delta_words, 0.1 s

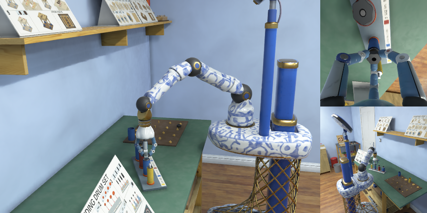R -86 649 1403, 0 100 -1, 88 0 -47, 23, tips 0 -18 145, 16 11 146, -17 11 145. Base. Camera 772, -1 28 96, 100 3 0

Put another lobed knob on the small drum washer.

R away 1 cw 29 close 15t500519490i474485483m525485484 B500500500
